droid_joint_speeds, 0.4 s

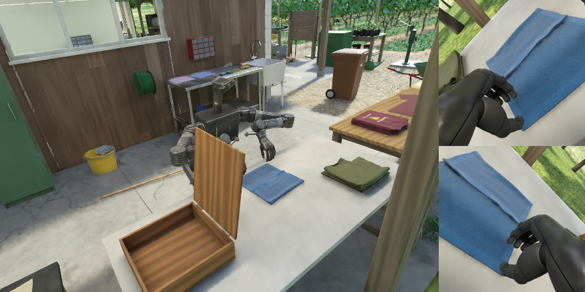R joints 103 48 -94 140 51 -85 88, 410 -121 69, 5 1 -100, 99 12 5, 34, tips 15 23 124, 21 71 125, 4 72 125, -12 72 121, -28 73 109. L joints 86 45 -75 139 49 -94 78, 406 107 69, 3 -1 -100, -98 17 -3, 34, tips 15 -23 124, 21 -71 126, 4 -72 125, -13 -72 122, -28 -74 110. Torso joints 186. Base. Camera 1470 -966 982, -73 49 -47, 59 80 -9

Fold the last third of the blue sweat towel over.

[-0.16, 0.01, -0.18, 0.04, -0.34, 0.05, 0.11, 0.65, 0.000, 0.000, 0.000, 0.000, 0.000, 0.000, 0.000, 0.000, 0.000, 0.000, 0.000, 0.000, 0.000, 0.000, 0.000, -0.20, 0.05, -0.15, 0.06, -0.33, 0.08, 0.06, 0.64, 0.000, 0.000, 0.000, 0.000, 0.000, 0.000, 0.000, 0.000, 0.000, 0.000, 0.000, 0.000, 0.000, 0.000, 0.000, 0.001, 0.000, 0.000, 0.000]
